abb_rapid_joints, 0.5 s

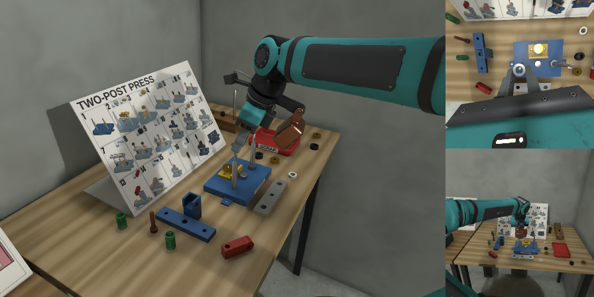R joints 49 -25 125 15 66 133, 362 -262 157, 34 -3 -94, -10 -100 0, 24. Camera 245 383 530, 20 -84 -51, -97 -24 1
MoveAbsJ [48.6,-24.8,124.9,14.9,65.7,132.6], vmax, fine, tool0;
g_MoveTo 23.7;

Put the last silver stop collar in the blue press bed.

MoveAbsJ [48.5,-24.2,128.2,15.4,62.0,131.5], vmax, fine, tool0;
g_MoveTo 0.7;
